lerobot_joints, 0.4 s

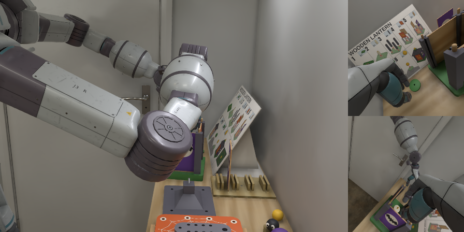R joints 68 13 -63 97 69 -69 -13, 586 234 1079, 4 8 -100, 9 99 8, 18, tips 22 38 153, 30 77 154, 6 77 154. L joints 92 73 -110 90 90 -27 -4, 668 512 927, 0 0 -100, -94 34 0, 16, tips 21 -39 153, 30 -76 155, 6 -77 155. Torso joints 562. Base. Camera 335 -972 1414, 17 95 -27, 98 -17 2
{"right_j1.pos": 68.5, "right_j2.pos": 13.3, "right_j3.pos": -63.2, "right_j4.pos": 97.5, "right_j5.pos": 69.1, "right_j6.pos": -69.2, "right_j7.pos": -13.2, "right_grip.pos": 15, "right_thumb_x.pos": 21.8, "right_thumb_y.pos": 38.1, "right_thumb_z.pos": 153.2, "right_index_x.pos": 29.6, "right_index_y.pos": 77.1, "right_index_z.pos": 154.4, "right_middle_x.pos": 6.1, "right_middle_y.pos": 76.9, "right_middle_z.pos": 154.0, "left_j1.pos": 91.8, "left_j2.pos": 73.1, "left_j3.pos": -109.6, "left_j4.pos": 90.2, "left_j5.pos": 90.2, "left_j6.pos": -27.4, "left_j7.pos": -3.6, "left_grip.pos": 14, "left_thumb_x.pos": 21.1, "left_thumb_y.pos": -39.5, "left_thumb_z.pos": 153.0, "left_index_x.pos": 29.9, "left_index_y.pos": -76.0, "left_index_z.pos": 154.6, "left_middle_x.pos": 6.3, "left_middle_y.pos": -76.5, "left_middle_z.pos": 154.9, "t1.pos": 562.2, "forward.pos": 0.0, "left.pos": 0.0, "turn_left.pos": 0.0}

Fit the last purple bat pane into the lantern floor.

{"right_j1.pos": 70.5, "right_j2.pos": 13.1, "right_j3.pos": -62.6, "right_j4.pos": 90.0, "right_j5.pos": 83.2, "right_j6.pos": -75.2, "right_j7.pos": -36.0, "right_grip.pos": 16, "right_thumb_x.pos": 21.8, "right_thumb_y.pos": 38.3, "right_thumb_z.pos": 153.4, "right_index_x.pos": 29.5, "right_index_y.pos": 76.5, "right_index_z.pos": 154.5, "right_middle_x.pos": 5.3, "right_middle_y.pos": 77.6, "right_middle_z.pos": 154.0, "left_j1.pos": 91.8, "left_j2.pos": 73.1, "left_j3.pos": -109.5, "left_j4.pos": 90.2, "left_j5.pos": 90.3, "left_j6.pos": -27.4, "left_j7.pos": -3.7, "left_grip.pos": 14, "left_thumb_x.pos": 21.1, "left_thumb_y.pos": -39.0, "left_thumb_z.pos": 153.7, "left_index_x.pos": 29.9, "left_index_y.pos": -75.8, "left_index_z.pos": 154.7, "left_middle_x.pos": 6.3, "left_middle_y.pos": -76.6, "left_middle_z.pos": 154.9, "t1.pos": 562.1, "forward.pos": 0.2, "left.pos": -0.1, "turn_left.pos": 0.0}
